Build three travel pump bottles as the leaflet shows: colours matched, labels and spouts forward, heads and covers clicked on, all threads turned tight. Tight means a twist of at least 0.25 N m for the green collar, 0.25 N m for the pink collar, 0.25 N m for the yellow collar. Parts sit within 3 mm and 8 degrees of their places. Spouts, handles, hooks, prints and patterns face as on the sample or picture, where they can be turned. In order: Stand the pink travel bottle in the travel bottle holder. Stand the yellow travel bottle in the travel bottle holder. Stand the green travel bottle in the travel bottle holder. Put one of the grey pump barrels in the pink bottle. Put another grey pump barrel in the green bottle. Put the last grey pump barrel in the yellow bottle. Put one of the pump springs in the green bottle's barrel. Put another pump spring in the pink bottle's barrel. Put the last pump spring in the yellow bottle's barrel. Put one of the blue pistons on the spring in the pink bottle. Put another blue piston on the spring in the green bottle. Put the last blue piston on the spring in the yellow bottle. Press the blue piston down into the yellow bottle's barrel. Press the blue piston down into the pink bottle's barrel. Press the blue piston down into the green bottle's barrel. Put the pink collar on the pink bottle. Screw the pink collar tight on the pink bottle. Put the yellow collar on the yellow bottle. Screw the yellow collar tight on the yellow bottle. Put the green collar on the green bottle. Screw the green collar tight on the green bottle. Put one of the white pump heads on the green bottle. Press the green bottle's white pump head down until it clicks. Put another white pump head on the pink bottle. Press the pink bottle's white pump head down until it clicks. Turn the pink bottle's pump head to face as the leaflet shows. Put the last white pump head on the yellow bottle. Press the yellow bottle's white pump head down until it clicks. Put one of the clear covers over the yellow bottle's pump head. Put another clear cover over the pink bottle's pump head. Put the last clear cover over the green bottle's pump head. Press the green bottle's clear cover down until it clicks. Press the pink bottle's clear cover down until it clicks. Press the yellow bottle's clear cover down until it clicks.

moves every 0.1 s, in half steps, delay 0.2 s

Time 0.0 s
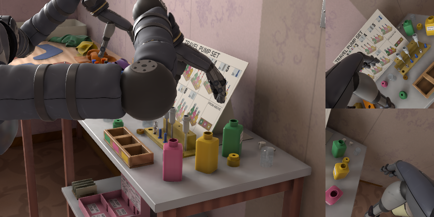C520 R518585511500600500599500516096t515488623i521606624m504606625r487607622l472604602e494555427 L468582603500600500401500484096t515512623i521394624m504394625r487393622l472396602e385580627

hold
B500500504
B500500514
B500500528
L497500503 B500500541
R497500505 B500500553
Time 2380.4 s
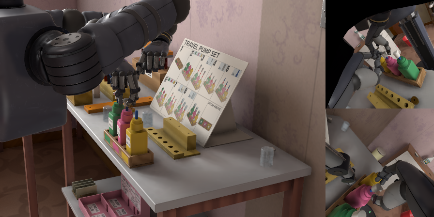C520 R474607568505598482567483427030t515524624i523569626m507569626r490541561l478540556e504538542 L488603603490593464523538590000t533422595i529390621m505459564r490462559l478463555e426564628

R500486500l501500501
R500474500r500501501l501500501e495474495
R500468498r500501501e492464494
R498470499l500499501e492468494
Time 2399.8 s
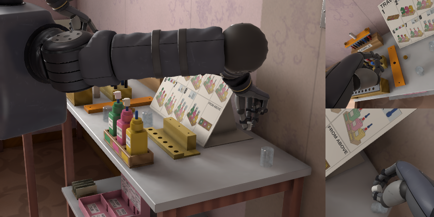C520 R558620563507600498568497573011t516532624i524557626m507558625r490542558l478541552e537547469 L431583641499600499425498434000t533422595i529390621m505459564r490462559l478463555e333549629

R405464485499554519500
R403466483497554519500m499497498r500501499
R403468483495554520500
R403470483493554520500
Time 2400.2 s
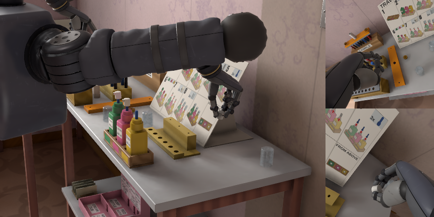C520 R538611559494600500591505541010t516532624i524557626m507558625r490542557l478542551e537542472 L431583641499600499425498434000t533422595i529390621m505459564r490462559l478463555e333549629

R403472483491556521500
R401474482489556521500e490472560
R399474482487554524500e488472559
R399476484485554524500e486478559
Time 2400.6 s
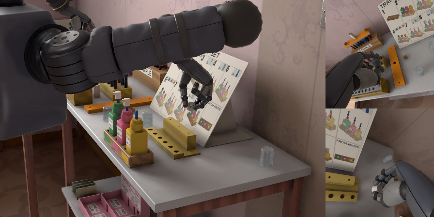C520 R517604556481598502598519501010t515532624i524557626m506558625r490543556l478542551e536537482 L431583641499600499425498434000t533422595i529390621m505459564r490462559l478463555e333549629

R401480484483554523500
R414486485485546520500
R431492488488534517500
R457498492491522513500
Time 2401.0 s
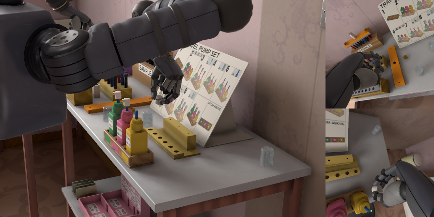C520 R496599552468595504587531461010t515532624i524557626m506558625r490543556l478542551e533532495 L431583641499600499425498434000t533422595i529390621m505459564r490462559l478463555e333549629

hold
R496500499
hold
hold
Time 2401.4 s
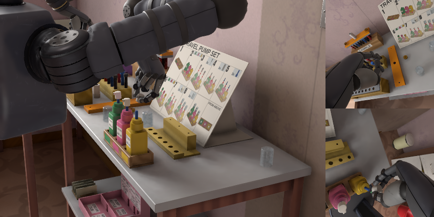C520 R486598550462592505576534445010t515532624i524557626m506558625r490543556l478542551e532532499 L431583641499600499425498434000t533422595i529390621m505459564r490462559l478463555e333549629

L506498492498510500500
L520496481496524499500
L537496466494540500500
L550502454492556500500
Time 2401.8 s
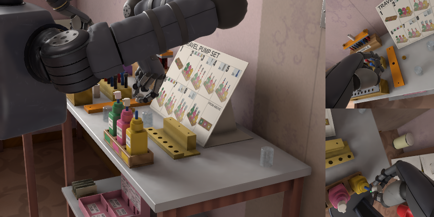C520 R486598550461592505576535445010t515532624i524557626m506558625r490543556l478542551e532532499 L432583640499600498421498438000t533422595i529390621m505459564r490462559l478463555e333549629

L557506447489566499500
L558508444487568497500
L558510444486568495500e555480523
L558514444488568493500e564482523
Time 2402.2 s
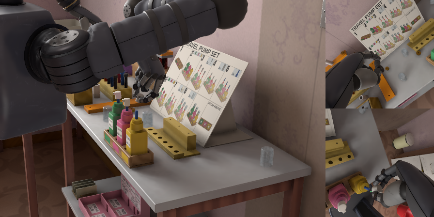C520 R486598550461592505576535445010t515532624i524557626m506558625r490543556l478542551e532532500 L442584630497600492403495476000t533422595i529390621m505459564r490462559l478463555e339545632

R500500500 L559514446487568491500
L558514444485566491500
L558516444487566491500
L559518446487568489500
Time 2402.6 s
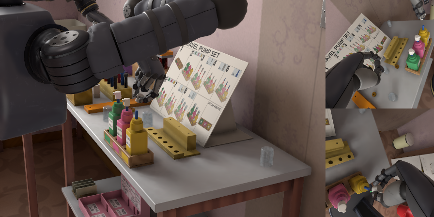C520 R486598550461592505576535445010t515532624i524557626m506558625r490543556l478542551e532532500 L455586618496599484404500527000t533422595i529390621m505459564r490462559l478463555e353542638

L559520446486566487500
L558520444486566485500e609528508
L558520444486566485500e611528499
Ri498494498m500498499 L558522444486566485500
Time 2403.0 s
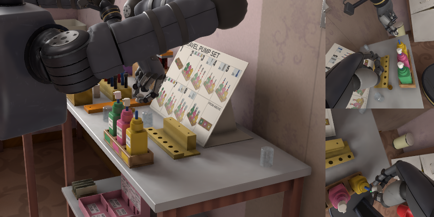C520 R486598550461592505576535445010t515532624i524557626m506558625r490543556l478542551e532532500 L468590605494597477429512569000t533422595i529390621m505459564r490462559l478463555e374546642

L558526444485564483500
L558528444485564481500
L559532446485564481500
Rt501506498i499496498r500500501l501499501 L559536446486564479500
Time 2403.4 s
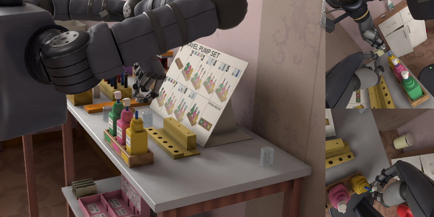C520 R486598550461592505576535445010t515532624i524557626m506558625r490543556l478542551e531532500 L480595593492595470471527592000t533422595i529390621m505459564r490462559l478463555e400554640

L548542453487552481500
Rm500498500r500499501 L534544465490538486500
Ri499496499r500499501 L518532481496522493500
hold
